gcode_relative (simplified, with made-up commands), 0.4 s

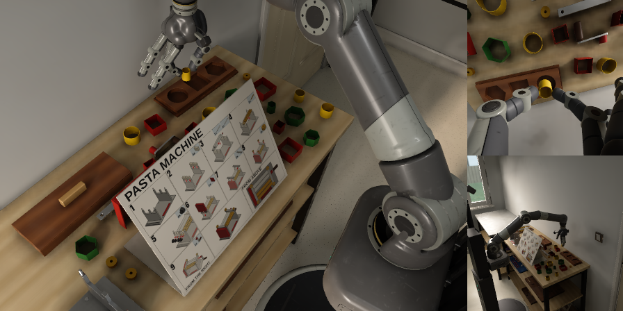R 725 -199 160, 1 4 -100, 43 90 4, 22, tips 0 -23 176, 30 116 164, 0 22 178, -30 116 164. Base. Camera 199 518 915, 27 -55 -79, -86 -50 5

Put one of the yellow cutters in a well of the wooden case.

G91 G1 X38.0 Y-10.0 Z-54.5 A0.0 B0.0 C3.0 S7.0
